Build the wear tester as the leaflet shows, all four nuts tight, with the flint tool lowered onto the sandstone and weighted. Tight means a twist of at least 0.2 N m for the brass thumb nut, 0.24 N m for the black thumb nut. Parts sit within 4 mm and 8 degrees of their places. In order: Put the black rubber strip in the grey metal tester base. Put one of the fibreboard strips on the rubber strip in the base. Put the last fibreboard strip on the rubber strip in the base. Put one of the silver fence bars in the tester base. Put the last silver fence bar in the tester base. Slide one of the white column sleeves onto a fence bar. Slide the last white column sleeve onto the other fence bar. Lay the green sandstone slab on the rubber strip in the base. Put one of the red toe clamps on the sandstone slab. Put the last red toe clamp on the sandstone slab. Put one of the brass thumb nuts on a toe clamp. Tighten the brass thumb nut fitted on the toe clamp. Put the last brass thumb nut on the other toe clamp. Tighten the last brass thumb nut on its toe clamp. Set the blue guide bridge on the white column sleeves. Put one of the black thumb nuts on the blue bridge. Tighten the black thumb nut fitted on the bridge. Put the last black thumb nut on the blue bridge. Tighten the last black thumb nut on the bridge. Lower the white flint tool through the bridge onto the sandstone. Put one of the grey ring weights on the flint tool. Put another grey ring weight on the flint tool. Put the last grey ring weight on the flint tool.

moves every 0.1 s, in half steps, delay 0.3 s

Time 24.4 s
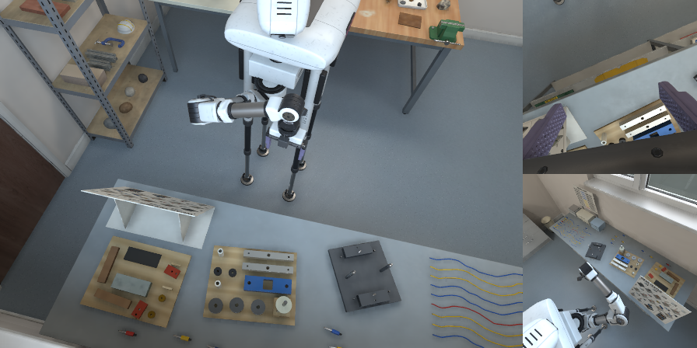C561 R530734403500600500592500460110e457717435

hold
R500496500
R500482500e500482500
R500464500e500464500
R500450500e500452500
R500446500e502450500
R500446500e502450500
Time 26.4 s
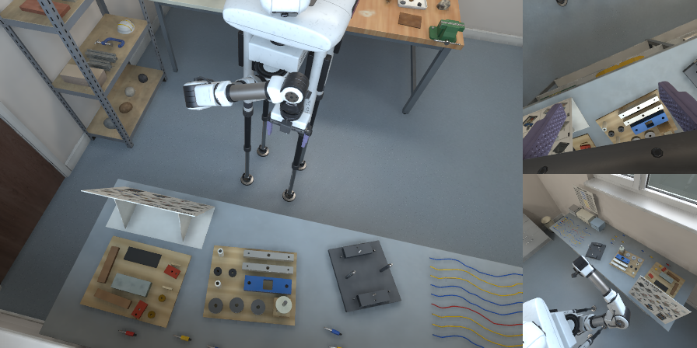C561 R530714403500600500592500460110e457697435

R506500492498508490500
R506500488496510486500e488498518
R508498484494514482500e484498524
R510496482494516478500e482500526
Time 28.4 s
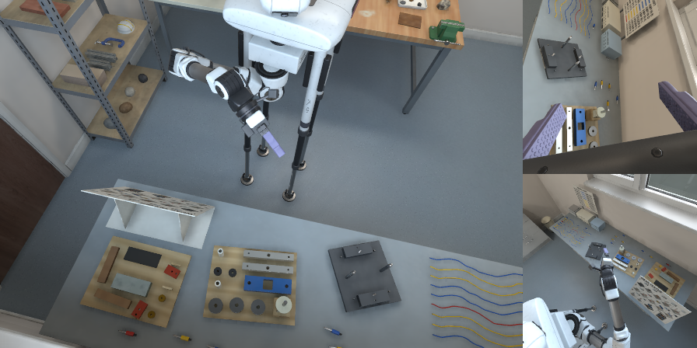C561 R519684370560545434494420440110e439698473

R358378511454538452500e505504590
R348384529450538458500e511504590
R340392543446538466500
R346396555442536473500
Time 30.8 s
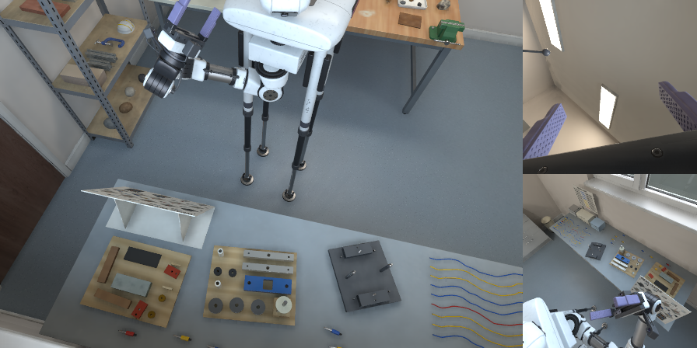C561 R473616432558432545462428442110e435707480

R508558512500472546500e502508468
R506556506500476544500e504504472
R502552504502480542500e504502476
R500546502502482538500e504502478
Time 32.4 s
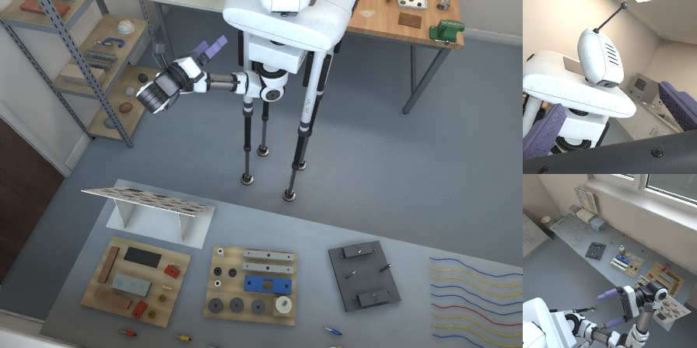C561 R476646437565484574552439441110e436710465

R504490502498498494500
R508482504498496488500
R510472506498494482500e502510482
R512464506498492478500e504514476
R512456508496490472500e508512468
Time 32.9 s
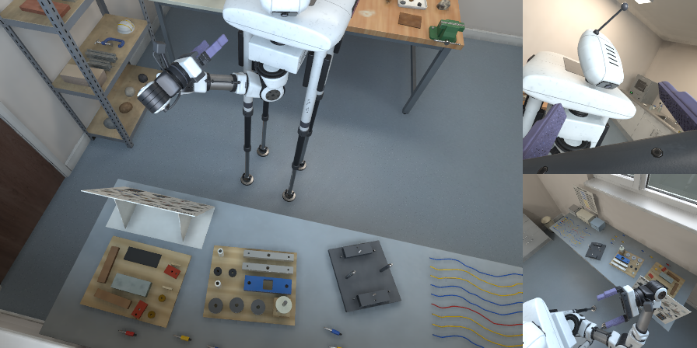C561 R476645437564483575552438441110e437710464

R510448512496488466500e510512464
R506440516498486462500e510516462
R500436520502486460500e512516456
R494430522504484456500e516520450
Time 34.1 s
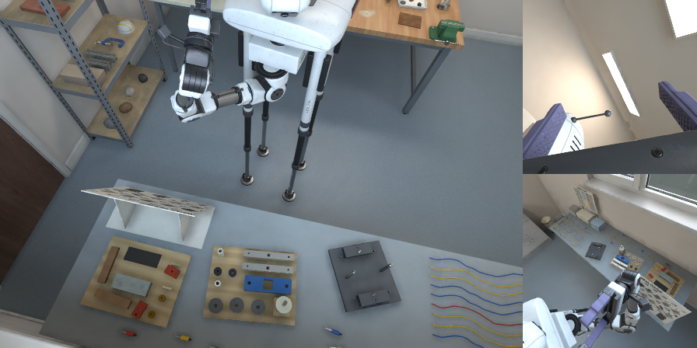C561 R472609446509445583507417444110e446719438

R428472469538470474500e563538431
R430486461538470482500e571544431
R438498453538470490500e577544433
R448512448536472498500e577548441
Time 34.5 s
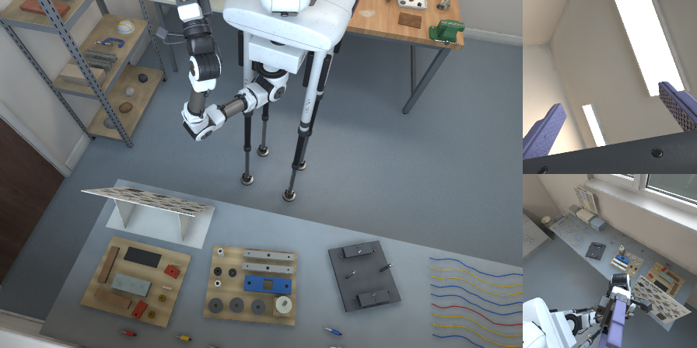C561 R458598445476430567498431428110e456726424

R463518444530472506500
R481518438524468518500e576540457
R505502442516464532500e578520459
R534488454506460540500e550508476
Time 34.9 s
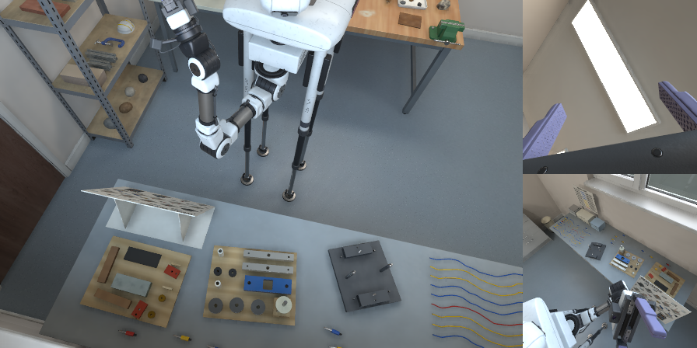C561 R446597436458418540509452413110e471735411

R548480476498460544500e514500494
R550482496490458544500
R550488514482458542500
R546498528476460540500
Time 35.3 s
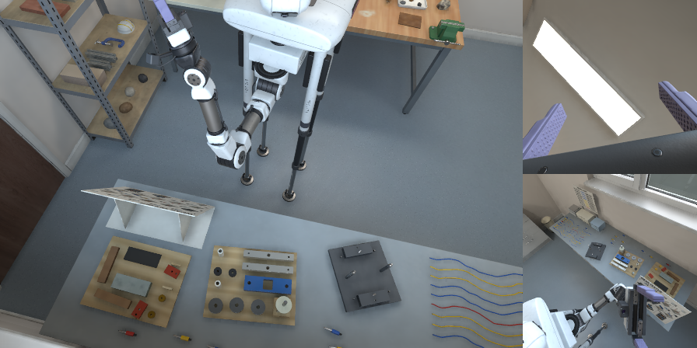C561 R446598425469407520539468414110e483740404

R538506546470462538500
R527518560464462534500
R511528570458462530500e504490498
R495540576454464524500e470504510
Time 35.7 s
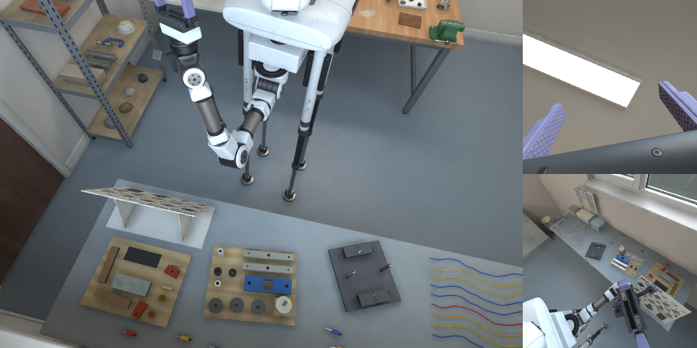C561 R456595427491403524570477433110e486739403

R471552584450466518500e466504512
R449566598444468513500e484490506
R423586627436472505500e486482506
R392620669424482497500e470472514
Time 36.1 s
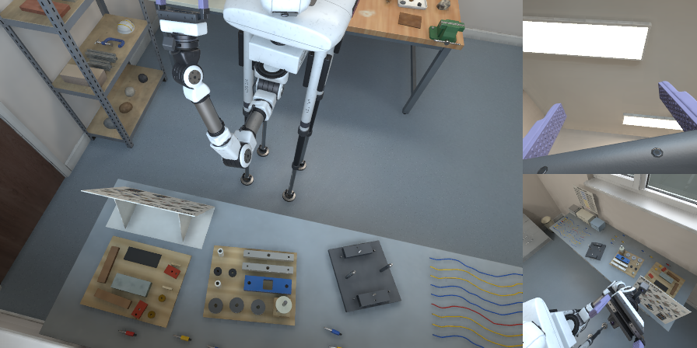C561 R459601440502413550590480461110e487737402

R368664713408492489500e448460526
R368706733398502485500e436450537
R390732717394508483500e436444543
R418744677396508485500e442446545
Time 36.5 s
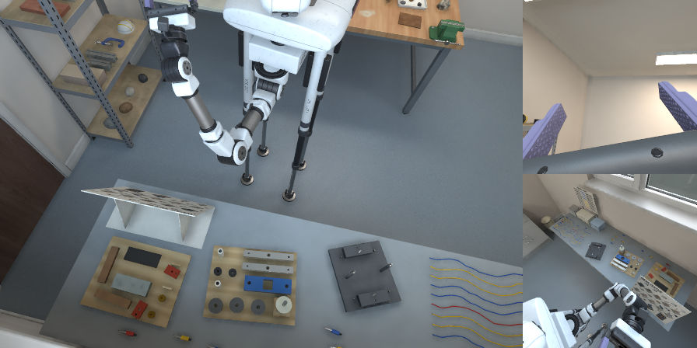C561 R444619467493444582596473489110e482734404

R439738633400506487500e444448549
R455726592404506489500e450452548
R467708556410506491500e456454548
R476684524416504493500e462460546
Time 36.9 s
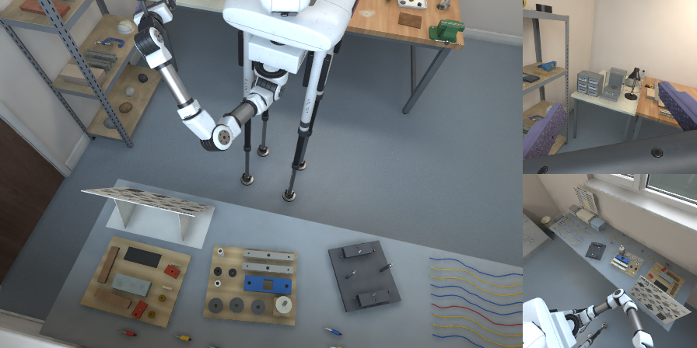C561 R421664510494513599592463510110e469724413

R482658500422502495500e466464544
R484632484428500497500e470466542
R486608476434498499500e474468540
R490586470442498501500e478472536
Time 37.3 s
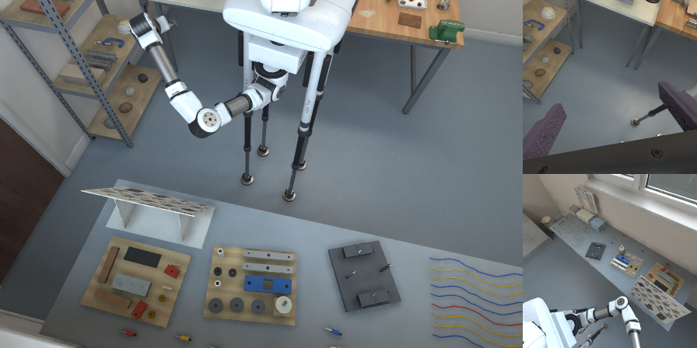C561 R413707524501570572591470529110e459716423

R492568468448500502500e482476532
R492552468456500502500e486480528
R492538472464498502500e488484524
R494526478474498502500e492488518
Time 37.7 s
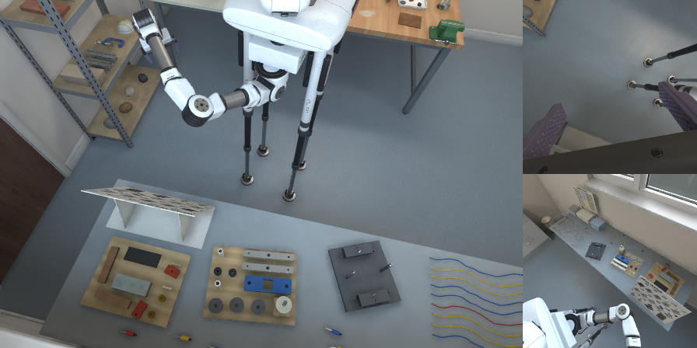C561 R410731520502595532590485540110e454710430

R496516484480500500500e494492512
R498510490488500500500
R500504496494500500500
R500502498
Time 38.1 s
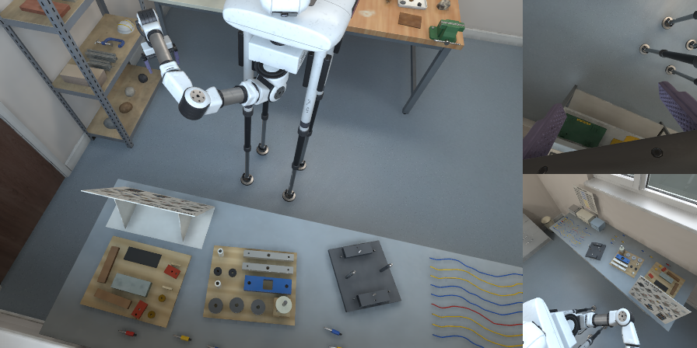C561 R408740514500600506590497543110e452707435

hold
hold
hold
B504499501
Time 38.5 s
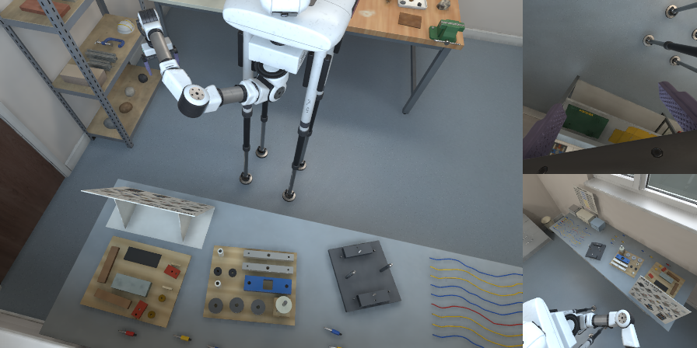C561 R408742513500600500590500543110e451706436

B513497504
B525494508
B536491512
B547488516
B555486519
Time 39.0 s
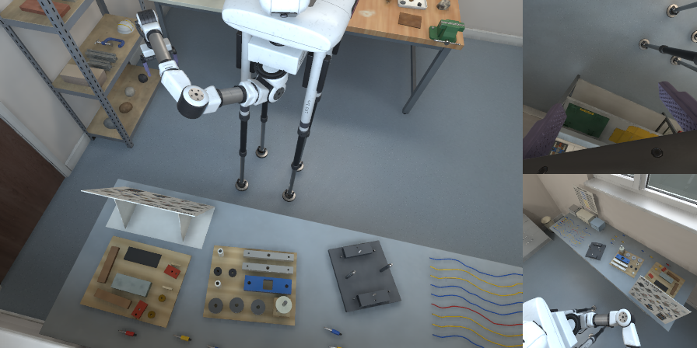C561 R406741510500600500590500544110e450706434

B561485520
B565484521
B567484522
B566484522
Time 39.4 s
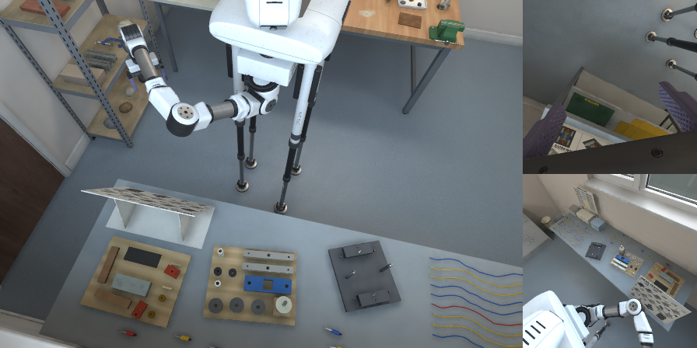C561 R396741486500600500588500548110e444706416

B562485521
B557486519
B549488517
B540490514
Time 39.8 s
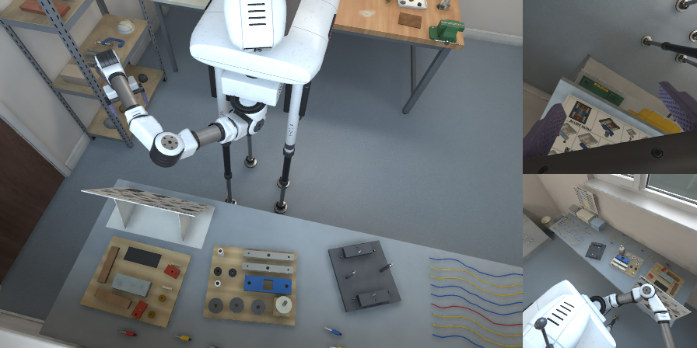C561 R383742454500600500585500553110e435707387

B529492510
B518495506
hold
hold
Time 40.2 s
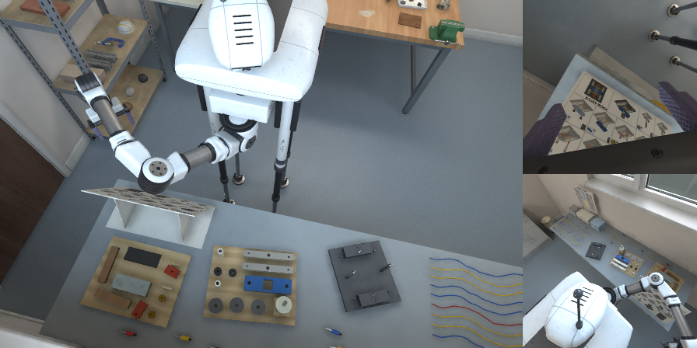C561 R375742430500600500582500557110e430707364

hold
hold
hold
hold
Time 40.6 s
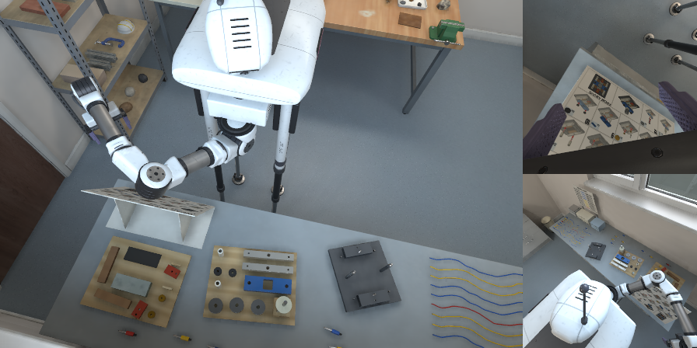C561 R374741427500600500582500558110e429707359

hold
R500500478500494500500
R500500451500488500500
R500500415500480500500
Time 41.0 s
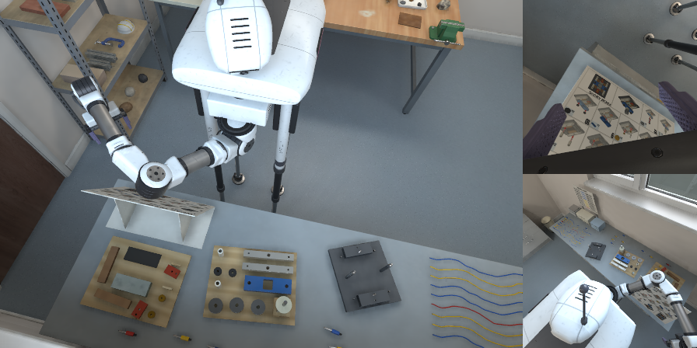C561 R374742427500600500582500558110e429707359

R498500388500474500500
R497500372500470500500
R497500366500470500500
R500500364498468500500e567488464
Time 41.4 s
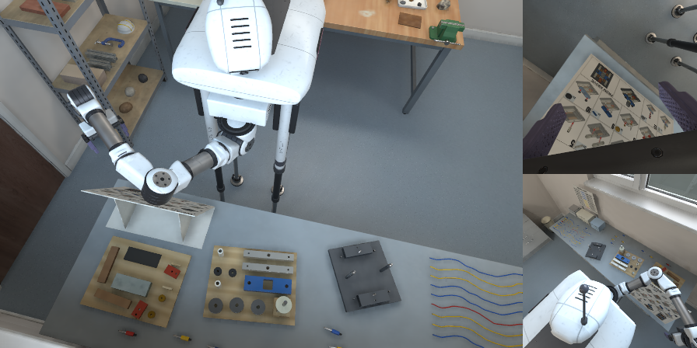C561 R374742415500600500575500566110e434707355

R498498364498468500500e565480472
R497498366498468500500e554488478
R497500366500468500500
R498500364500468500500
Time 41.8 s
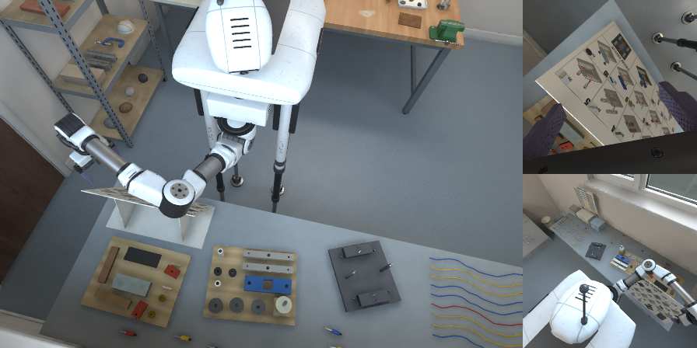C561 R373742387500600500558500581110e448708345

R497500368500468500500
R499500384498472500500
R500500403498478500500
R499500431498484500500
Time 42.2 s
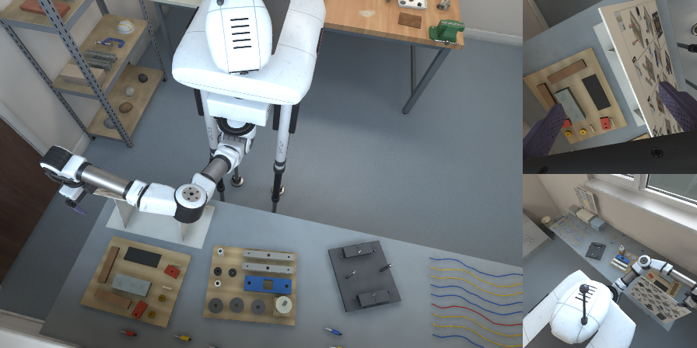C561 R372741359500600501538499592110e457707341

R499500455498488502500
R497500479
hold
R500500500
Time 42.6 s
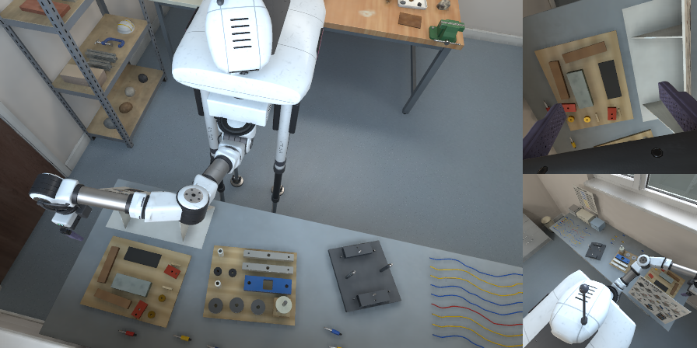C561 R372741341501600501524499597110e459707340

hold
R502502500500500500460
R513518496
R526542492500502498500
R543576485
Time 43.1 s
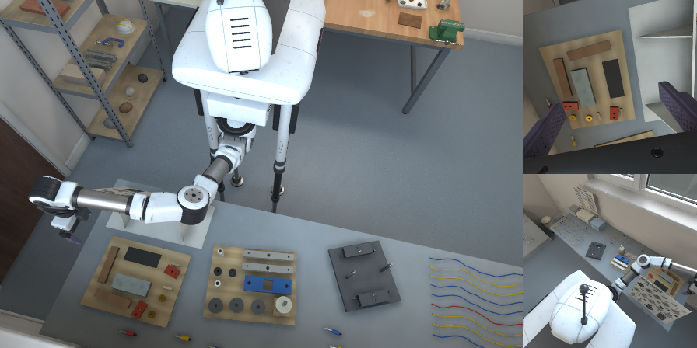C561 R372741339500600500522500597110e459707340

R554604482500502500500
R556622481502502500500
R547630485
R534636489500502500500
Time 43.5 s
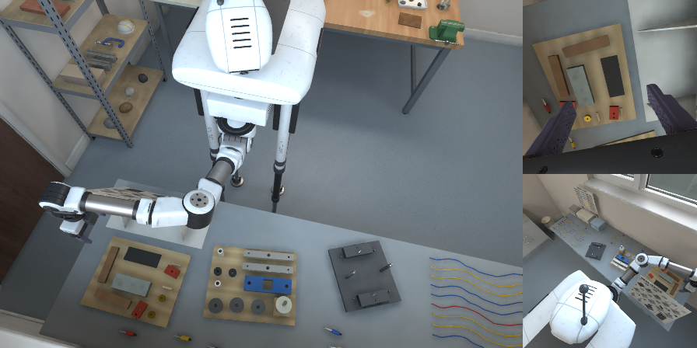C561 R377750337501600500523500597077e465711337

R526636492500502500500
R519624495e520568491
R511606498
R504576499
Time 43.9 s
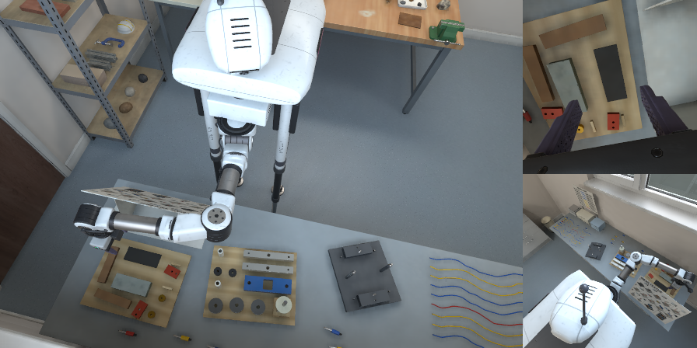C561 R386776334500600500524500597070e477724332

R502550498
R502524500
hold
hold
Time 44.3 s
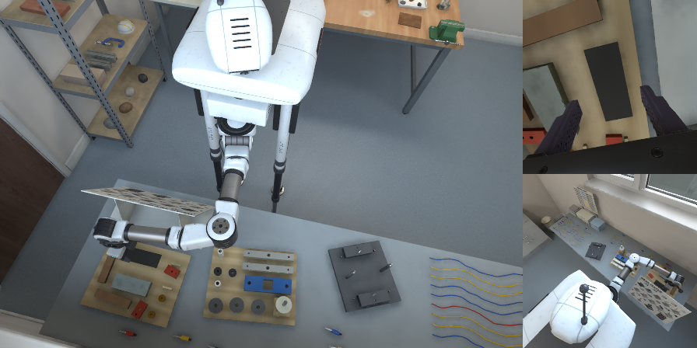C561 R389799333500600500525500597070e479736330

hold
hold
Re489428504
Re484392510
Re481394515
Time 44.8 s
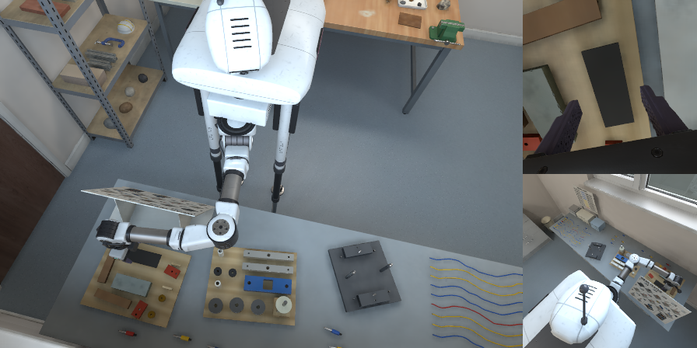C561 R389802333500600500525500597070e480737330

Re479416519
R500498498e474416524
Re471422528
R500498498e469430529
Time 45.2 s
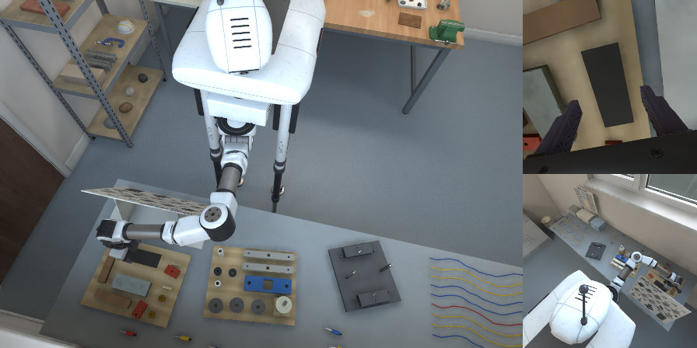C561 R389802334501600500525500597070e477721332

Re466434533
Re464438537
R500498500e471450532
Re483474517
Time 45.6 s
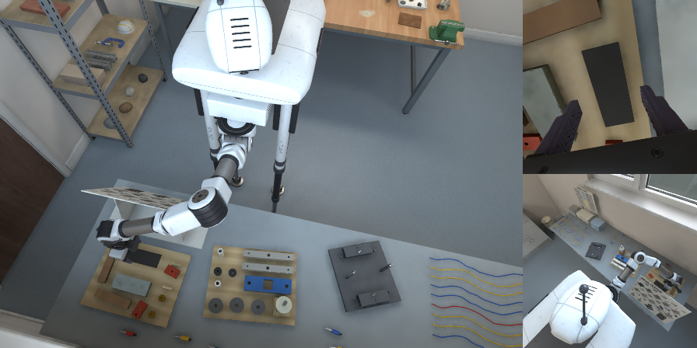C561 R389802333501600500525500597070e471705338

hold
hold
hold
hold
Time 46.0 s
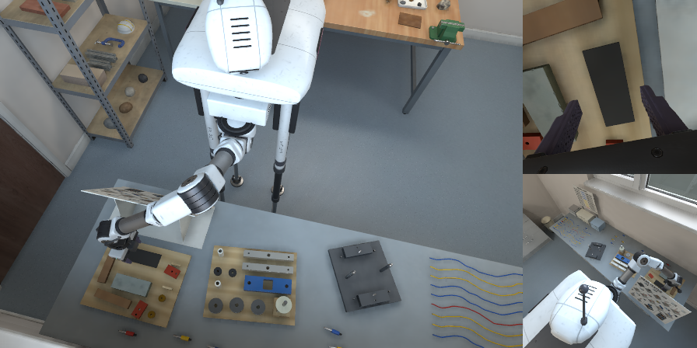C561 R389802333500600500525500597070e466695343

R500522500e502522488
R500544500e504544478
R500562500e505564470
R498564500e507572469
R500554500e506558477
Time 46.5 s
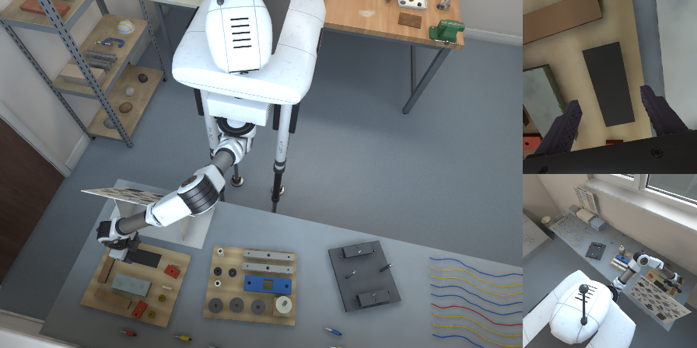C561 R389803333500600500525500597070e466697343

R500538500e504538487
R500518500e505520493
hold
hold
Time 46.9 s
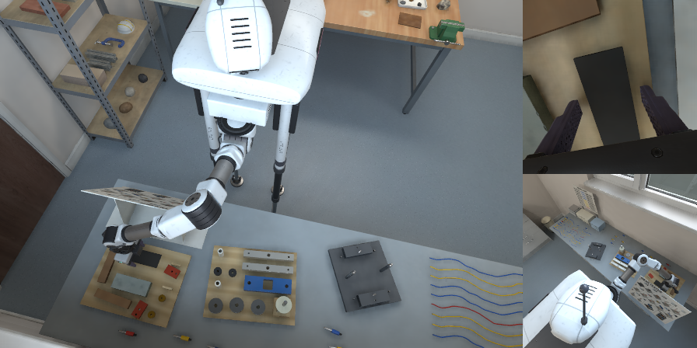C561 R389815333501600501525499597070e467710337

hold
R500500500498500500460
R500500500498500500460
R500502500500500500460
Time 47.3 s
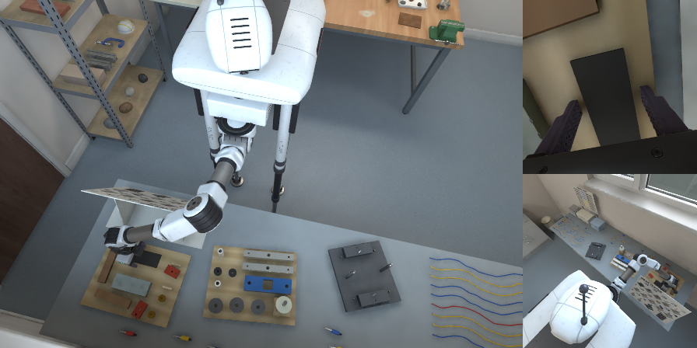C561 R389817333500600500525500597070e467712336

hold
R500502500500500500460
R500502500498500500460
R500502500498500500490
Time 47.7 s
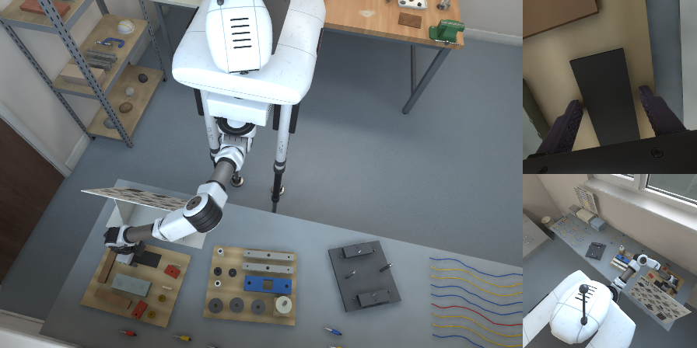C561 R389817334501600500525500597060e467712336

R500502500500500500490
R500488500500500500490e507504497
R500464500e519502495
R498448500e523490498
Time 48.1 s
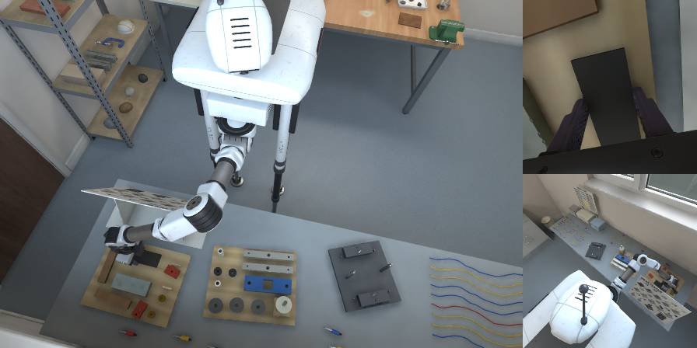C561 R389817333500600500525500597053e467712336

R500450500
R498466500
hold
hold
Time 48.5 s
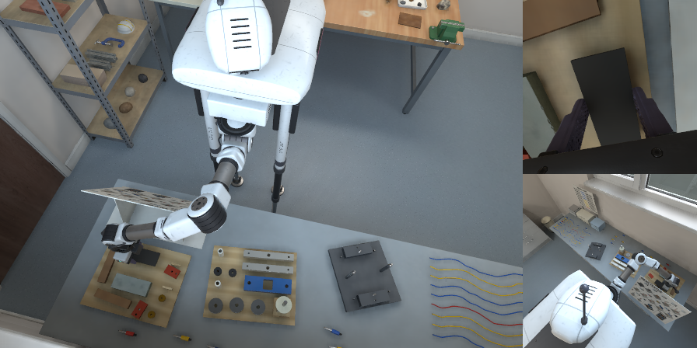C561 R389810333500600500525500597053e470712336

hold
hold
R502472500e515502496
R504440501500498500500e529498495
R514406498500496500500e545492495
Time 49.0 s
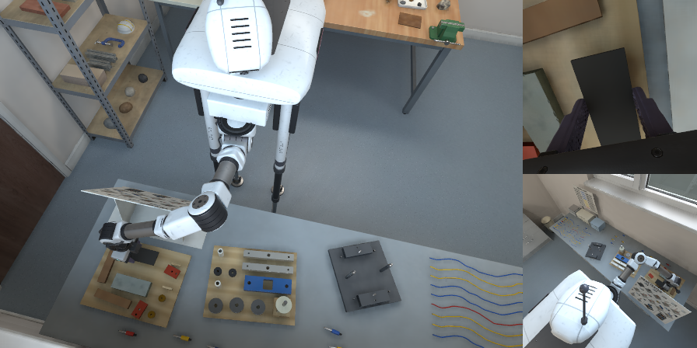C561 R389807333500600500525500597053e471710336

R527384498500492500500e556492495
R549378496500488498500e576496494
R572388493502482498500e590502496
R601416490502474498500e607504501
